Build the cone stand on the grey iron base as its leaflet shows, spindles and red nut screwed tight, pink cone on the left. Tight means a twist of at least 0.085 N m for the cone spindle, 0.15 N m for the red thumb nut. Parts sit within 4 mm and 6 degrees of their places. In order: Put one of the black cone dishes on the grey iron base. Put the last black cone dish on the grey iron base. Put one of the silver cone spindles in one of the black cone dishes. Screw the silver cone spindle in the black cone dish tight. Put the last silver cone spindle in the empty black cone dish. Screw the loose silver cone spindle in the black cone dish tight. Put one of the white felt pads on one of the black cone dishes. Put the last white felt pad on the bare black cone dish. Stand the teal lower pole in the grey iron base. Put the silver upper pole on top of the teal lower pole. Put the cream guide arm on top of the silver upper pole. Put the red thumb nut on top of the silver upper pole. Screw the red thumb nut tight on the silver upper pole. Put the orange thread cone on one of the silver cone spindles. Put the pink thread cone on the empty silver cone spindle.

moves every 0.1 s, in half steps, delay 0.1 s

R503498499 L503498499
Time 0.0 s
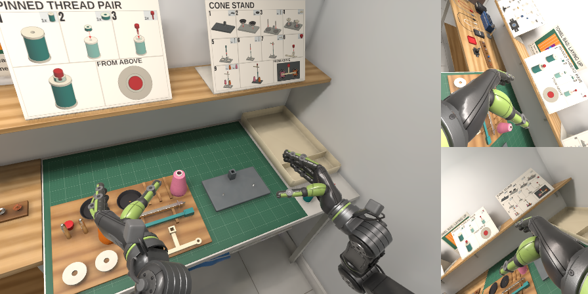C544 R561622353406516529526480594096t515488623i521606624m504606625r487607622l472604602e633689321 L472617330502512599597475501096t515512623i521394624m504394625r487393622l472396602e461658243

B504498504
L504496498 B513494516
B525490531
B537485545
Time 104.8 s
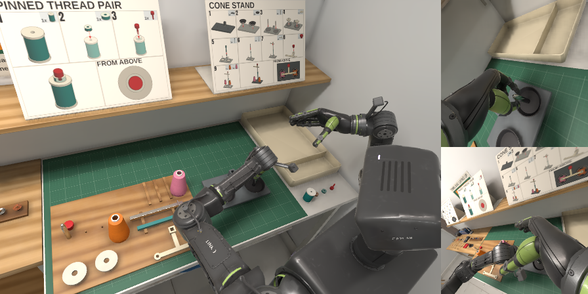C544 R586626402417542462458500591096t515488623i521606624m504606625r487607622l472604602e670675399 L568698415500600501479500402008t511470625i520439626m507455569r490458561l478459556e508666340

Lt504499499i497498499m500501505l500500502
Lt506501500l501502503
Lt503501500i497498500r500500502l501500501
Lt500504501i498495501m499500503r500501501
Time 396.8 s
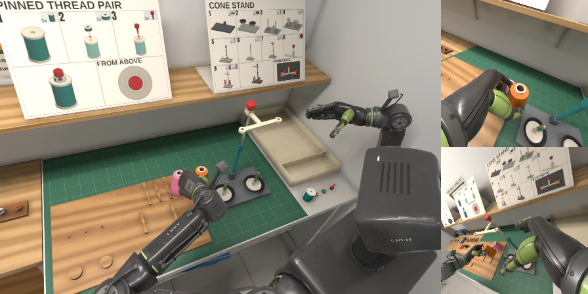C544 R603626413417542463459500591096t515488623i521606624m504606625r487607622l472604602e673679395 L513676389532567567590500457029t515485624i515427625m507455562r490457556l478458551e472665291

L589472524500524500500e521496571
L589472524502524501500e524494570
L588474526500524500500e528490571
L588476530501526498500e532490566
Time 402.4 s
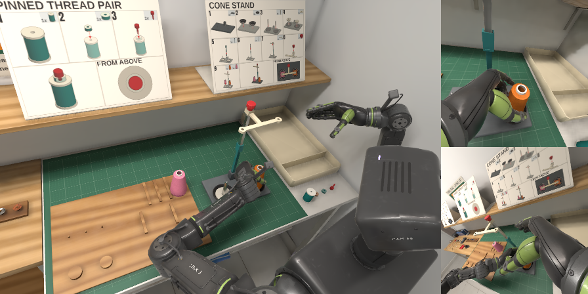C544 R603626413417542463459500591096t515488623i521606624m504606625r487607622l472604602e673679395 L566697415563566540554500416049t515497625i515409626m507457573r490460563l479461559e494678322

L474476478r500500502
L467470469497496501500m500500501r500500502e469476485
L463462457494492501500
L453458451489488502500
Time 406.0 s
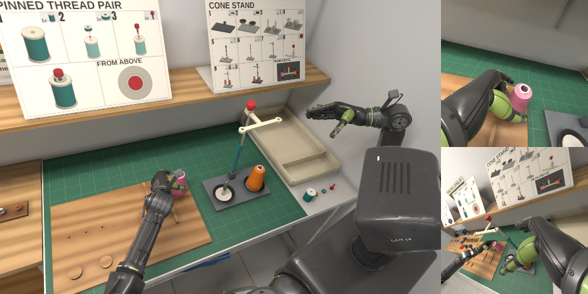C544 R603626413417542463459500591096t515488623i521606624m504606625r487607622l472604602e673679395 L490701401550567555574500433056t515502625i515404626m507457574r490460566l479461560e473671282

L503500502
hold
L501498498
hold
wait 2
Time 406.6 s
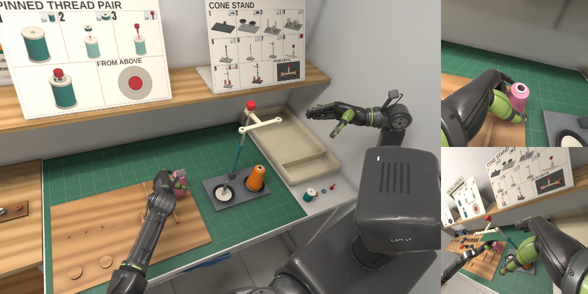C544 R603626413417542463459500591096t515488623i521606624m504606625r487607622l472604602e673679395 L491701402550566556574501433056t515502625i515404626m507457574r490460566l479461560e473672283

Lt500490500i500511500
hold
Lt500491500i500510500
Lt500491500i500510500
Lt500491500i500511500
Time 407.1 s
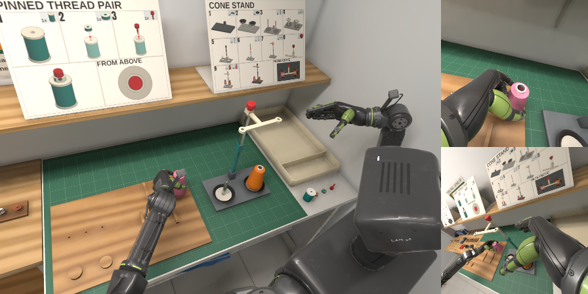C544 R603626413417542463459500591096t515488623i521606624m504606625r487607622l472604602e673679395 L491701402550566556574501433041t515492625i515416626m507457574r490460566l479461560e473672283

Lt500491500i500511500
Lt500492499i500511499
Lt500500499i500504499
Lt500493499i501511498m500500498r500500498l500500498
Lt501484498i502518496m500500497r500500497l501500497
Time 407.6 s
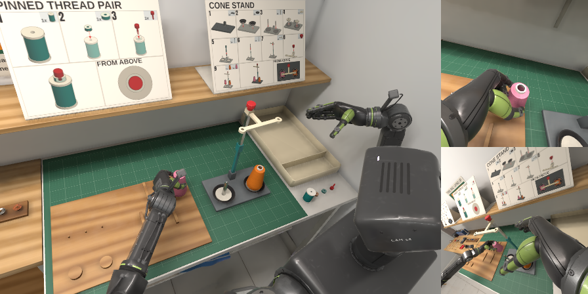C544 R603626413417542463459500591096t515488623i521606624m504606625r487607622l472604602e673679395 L491701402550566556574501433029t515486625i515426626m507457574r490460566l479461560e473672283

Lt501480497i502519496m500500497
Lt502477496i503521495m500500497r500500497l501499497
Lm500500497r500500497
Lm500500497l500500498
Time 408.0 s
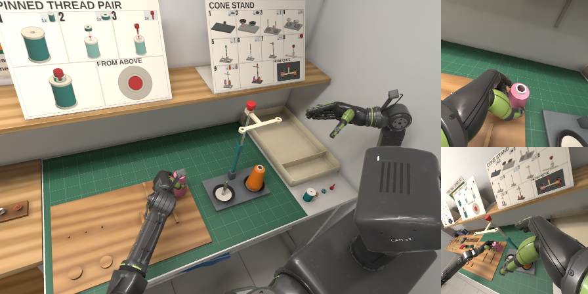C544 R603626413417542463459500591096t515488623i521606624m504606625r487607622l472604602e673679395 L491701402550566556574501433028t515485624i515428625m507457571r490460563l479460557e473672283

Lm500500497r500500497l500500498
hold
Lm500500497r500499497l500499498
L499486497e494488501
L501474498m500500497l500499498
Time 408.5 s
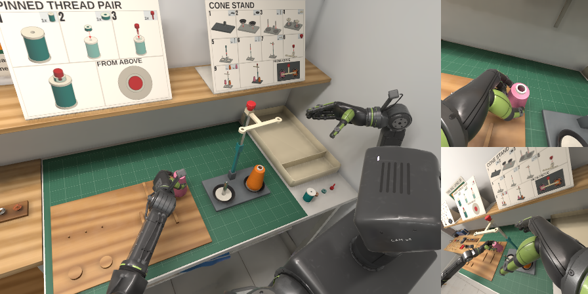C544 R603626413417542463459500591096t515488623i521606624m504606625r487607622l472604602e673679395 L491701402550566556574501433028t515485624i516428626m507456567r490460559l479460553e473672283

L508464498m500499498r499499498
L518458498
L532448495500498500500
L549444494
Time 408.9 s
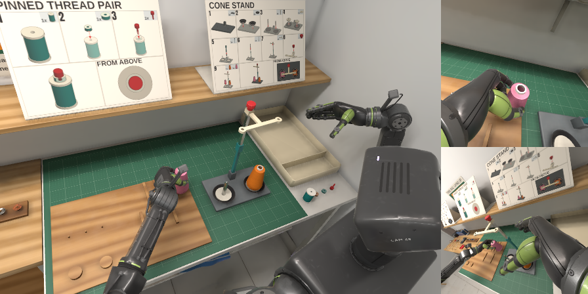C544 R603626413417542463459500591096t515488623i521606624m504606625r487607622l472604602e673679395 L493695402550566556574501433028t515485624i516428626m507456564r490458556l478459552e472669284

L568442494500498500500m500499499r500498499
L581440493
L584440492e505492544
L585444490e506490549
